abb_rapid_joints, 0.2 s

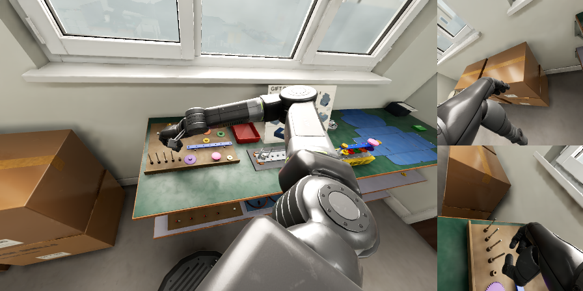R joints 100 64 -108 114 52 -43 50, 519 -247 81, 7 2 -100, 95 31 8, 4, tips 17 33 106, 18 61 108, 6 44 74, -10 40 66, -22 40 59. L joints 110 66 -84 128 72 -83 63, 452 242 247, 0 0 -100, -100 0 0, 96, tips 15 12 123, 21 -106 124, 4 -106 125, -13 -107 122, -28 -104 102. Torso joints 197. Base. Head -46 41. Camera 122 -60 561, 42 -54 -73, -71 -70 10
T_ROB_R: MoveAbsJ [99.9,64.5,-107.8,114.5,52.0,-42.8,50.0], vmax, fine, tool0;
T_ROB_R: g_MoveTo 4.3;
T_ROB_R: Set_thumb [17.4,33.1,106.2];
T_ROB_R: Set_index [18.1,61.1,108.0];
T_ROB_R: Set_middle [6.3,43.7,74.0];
T_ROB_R: Set_ring [-9.8,40.3,65.7];
T_ROB_R: Set_little [-21.6,39.6,59.3];
T_ROB_L: MoveAbsJ [110.3,66.1,-83.7,128.3,71.9,-83.3,62.7], vmax, fine, tool0;
T_ROB_L: g_MoveTo 96.0;
T_ROB_L: Set_thumb [15.0,12.0,123.1];
T_ROB_L: Set_index [21.1,-105.7,124.2];
T_ROB_L: Set_middle [4.0,-106.2,125.3];
T_ROB_L: Set_ring [-12.6,-106.9,121.5];
T_ROB_L: Set_little [-28.1,-104.4,102.2];
Set_torso [197.1];
Set_base [0.0,0.0,0.0];
Set_head [-45.7,41.3];

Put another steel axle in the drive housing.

T_ROB_R: MoveAbsJ [99.9,64.7,-107.8,114.5,51.9,-42.7,50.0], vmax, fine, tool0;
T_ROB_R: Set_thumb [17.5,32.4,105.9];
T_ROB_R: Set_index [18.0,60.9,107.9];
T_ROB_R: Set_middle [6.1,44.0,73.7];
T_ROB_R: Set_ring [-9.8,40.3,65.8];
T_ROB_R: Set_little [-21.4,39.6,59.3];
T_ROB_L: MoveAbsJ [110.3,66.1,-83.8,128.2,71.9,-83.3,62.7], vmax, fine, tool0;
